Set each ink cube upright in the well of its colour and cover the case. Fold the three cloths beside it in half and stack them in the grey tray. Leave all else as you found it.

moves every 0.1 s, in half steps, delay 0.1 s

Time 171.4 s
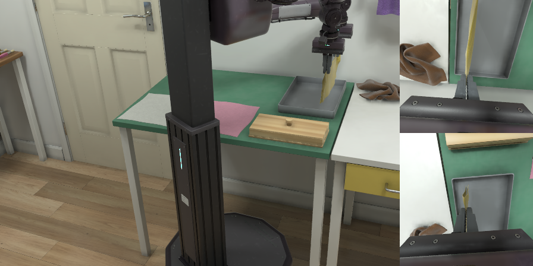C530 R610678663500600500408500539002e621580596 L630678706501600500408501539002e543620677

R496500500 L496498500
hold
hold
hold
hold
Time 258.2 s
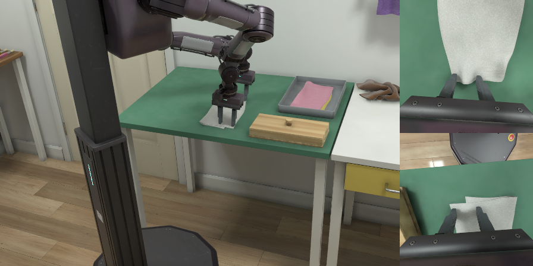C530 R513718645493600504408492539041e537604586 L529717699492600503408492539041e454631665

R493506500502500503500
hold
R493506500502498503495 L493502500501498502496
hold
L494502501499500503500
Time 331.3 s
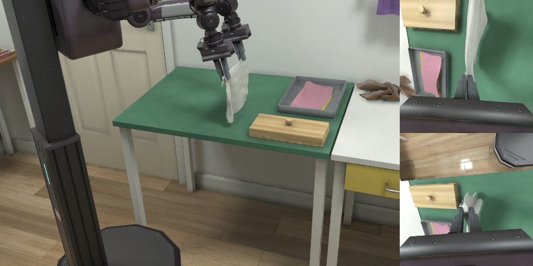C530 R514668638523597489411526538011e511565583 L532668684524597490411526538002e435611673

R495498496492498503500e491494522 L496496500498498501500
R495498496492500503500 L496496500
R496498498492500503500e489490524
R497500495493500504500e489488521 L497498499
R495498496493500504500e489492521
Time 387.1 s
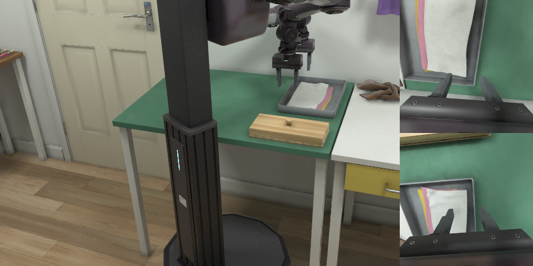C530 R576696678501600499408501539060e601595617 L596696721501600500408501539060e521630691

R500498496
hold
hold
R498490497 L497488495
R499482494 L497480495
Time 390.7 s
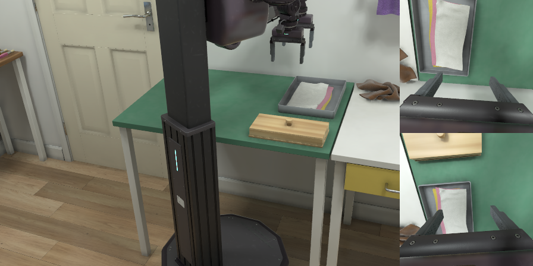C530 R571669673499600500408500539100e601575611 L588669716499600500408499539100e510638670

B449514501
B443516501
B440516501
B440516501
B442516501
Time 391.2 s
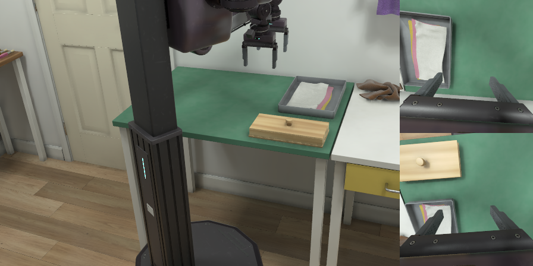C530 R540668662500600500408500539100e571575600 L557668705500600500408500539100e479638659

R501500497 B446515501
B452513501
B460511500
B470508500
B482505500
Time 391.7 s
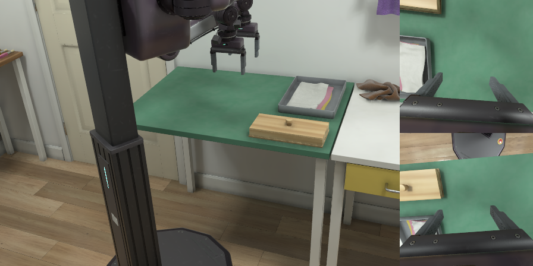C530 R515668654500600500408500538100e550575593 L532668697500600500408500538100e458638652

R504500500
hold
hold
hold
hold
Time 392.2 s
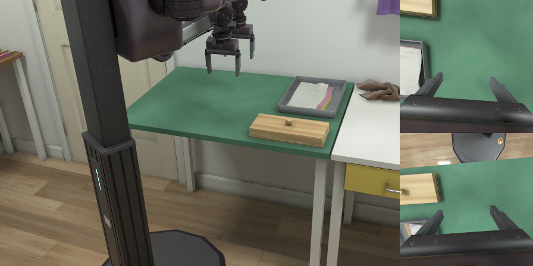C530 R513669653499600500408500539100e545575592 L529669696499600500408499538100e454638651

hold
hold
hold
hold
hold
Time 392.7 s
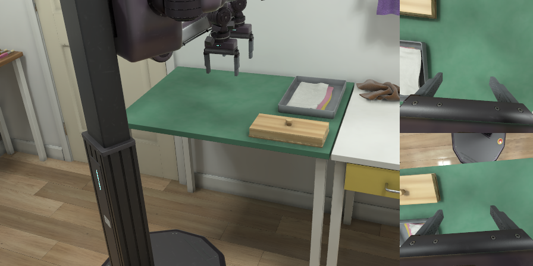C530 R511668652500600500408500538100e545575592 L528668695500600500408500538100e454638650

hold
hold
hold
hold
hold
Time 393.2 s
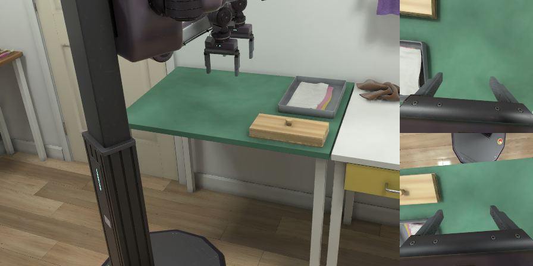C530 R511668652500600500408500538100e545575592 L528668695500600500408500538100e454638650

hold
hold
hold
hold
hold
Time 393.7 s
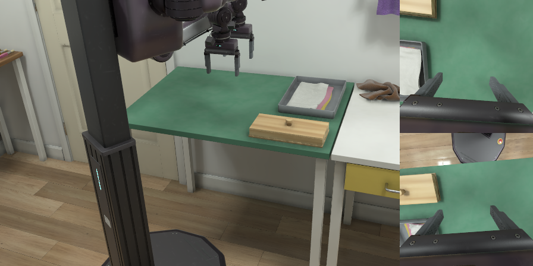C530 R512668652500600500408500538100e545575592 L528668695500600500408500538100e454638650

hold
hold
hold
hold
hold
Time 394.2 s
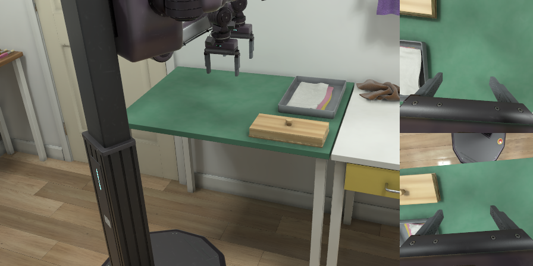C530 R512668652500600500408500538100e545575592 L528668695500600500408500538100e454638650

done
